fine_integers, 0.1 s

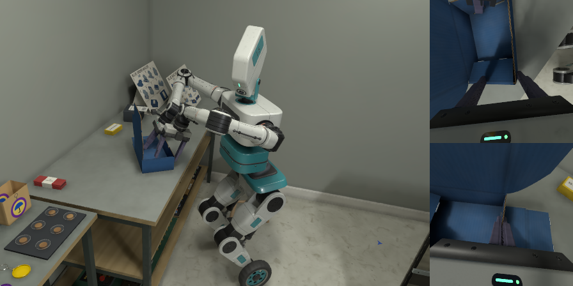R 508 -241 820, 57 -3 -82, -5 -100 0, 2. L 446 -26 871, 33 -8 -94, -94 -1 -33, 91. Base. Camera 790 1279 1663, -37 -81 -46, -92 37 9
50769,-24106,82036,29800,-706,9393,204,44565,-2608,87103,-20646,20740,-4386,9061,0,0,0

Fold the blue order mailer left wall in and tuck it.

50762,-24072,80792,29874,-550,9237,11,44811,-3728,85626,-20519,22260,-4192,8998,-5,-15,-7
